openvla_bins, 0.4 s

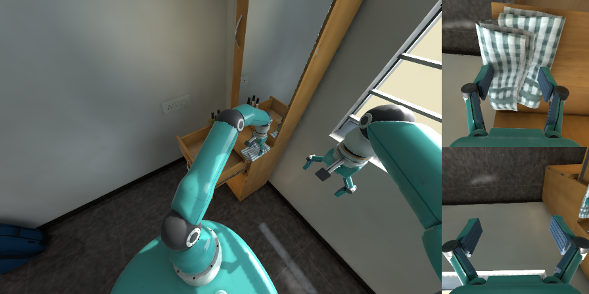R 314 103 462, 0 64 77, -55 -64 53, 96. L 206 15 879, 0 64 77, -59 -62 51, 68. Camera 1460, 0 -64 -77

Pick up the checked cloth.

128 128 128 128 128 128 255 128 129 130 128 128 128 180
